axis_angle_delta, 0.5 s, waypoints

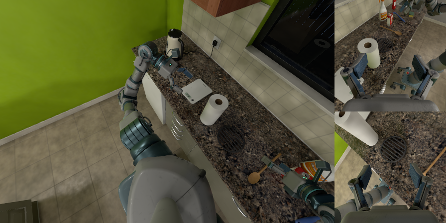R 418 -167 278, 40 58 -71, 57 -77 -31, 82. L 320 299 404, 34 -84 -42, -92 -39 3, 94. Base. Camera 25 53 855, 28 37 -89, 80 -60 0

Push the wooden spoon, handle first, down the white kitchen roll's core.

right position: 1.4 -4.3 -10.1; rotation: -0.45 0.14 -0.88 26.2; gripper: 7.8
left position: 7.1 -0.8 -6.4; rotation: 0.96 0.22 -0.18 4.7; gripper: 8.7
base: 0.0 0.0 0.0
